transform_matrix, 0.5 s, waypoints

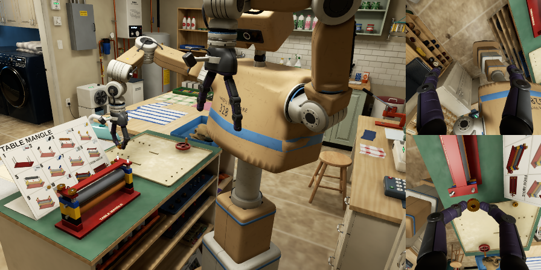R 398 -362 220, 0 0 -100, 30 -95 0, 21, tips 0 -19 145, 0 18 146. L 338 228 522, 0 0 -100, 0 -100 0, 126, tips 0 75 146, 0 -74 147. Base. Camera 705 740 725, -50 -78 -38, -85 53 4
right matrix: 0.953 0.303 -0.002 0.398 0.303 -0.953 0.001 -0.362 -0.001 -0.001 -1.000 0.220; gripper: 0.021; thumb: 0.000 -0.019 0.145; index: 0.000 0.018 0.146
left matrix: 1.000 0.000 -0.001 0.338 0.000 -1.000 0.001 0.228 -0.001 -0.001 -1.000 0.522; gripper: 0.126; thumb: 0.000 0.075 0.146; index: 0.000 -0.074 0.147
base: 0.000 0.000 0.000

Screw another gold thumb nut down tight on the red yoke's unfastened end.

right matrix: 0.953 0.304 -0.001 0.399 0.304 -0.953 0.000 -0.360 -0.001 0.000 -1.000 0.221; gripper: 0.006; thumb: 0.000 -0.007 0.141; index: 0.000 0.000 0.140
left matrix: 1.000 0.001 0.000 0.340 0.001 -1.000 0.000 0.230 0.000 0.000 -1.000 0.521
base: 0.000 0.000 -0.001
